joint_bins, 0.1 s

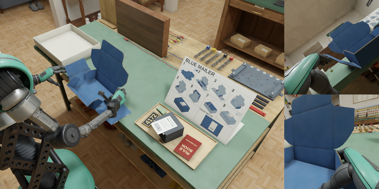R joints 16 26 -36 68 112 -21 -35, 511 -81 842, 10 76 -64, 98 5 21, 95, tips 21 -10 124, 21 96 127, 4 105 126, -13 106 121, -27 102 103. L joints -12 58 -51 101 -101 -52 144, 355 238 868, 76 -15 -63, -62 14 -77, 96, tips 15 12 123, 20 -104 125, 4 -106 125, -12 -106 122, -28 -104 102. Torso joints 400. Base. Camera -26 -940 1847, 47 53 -71, 74 -67 0

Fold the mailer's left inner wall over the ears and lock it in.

128 128 128 128 128 128 128 212 128 128 128 128 128 128 128 128 128 128 128 128 128 128 128 125 133 134 145 157 139 101 255 128 128 128 128 128 128 128 128 128 128 128 128 128 128 128 128 128 128 128
